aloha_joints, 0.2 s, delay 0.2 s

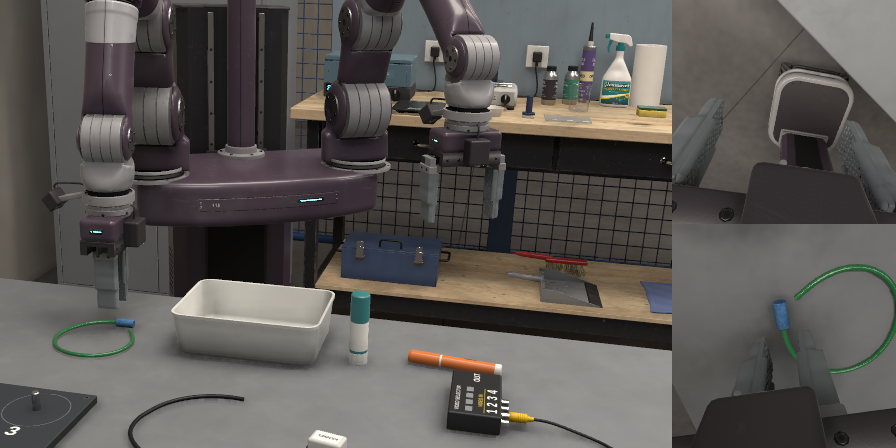R joints 20 16 23 121 1 19 -82, 343 -289 46, 1 0 -100, 89 -46 1, 23. L joints 3 13 16 103 0 49 -3, 428 208 162, 0 0 -100, 0 -100 0, 94. Torso joints 686. Base. Camera 1498 -400 491, -90 35 -28, 35 94 3
[0.053, 0.219, 0.275, 1.793, 0.000, 0.855, -0.053, 1.00, 0.341, 0.285, 0.396, 2.112, 0.010, 0.337, -1.440, 0.25, 0.686, 0.000, 0.000, 0.000]

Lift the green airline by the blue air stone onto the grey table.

[0.053, 0.220, 0.275, 1.792, 0.000, 0.855, -0.053, 1.00, 0.327, 0.100, 0.277, 2.160, 0.002, 0.601, -1.410, 0.79, 0.686, 0.000, 0.000, 0.000]
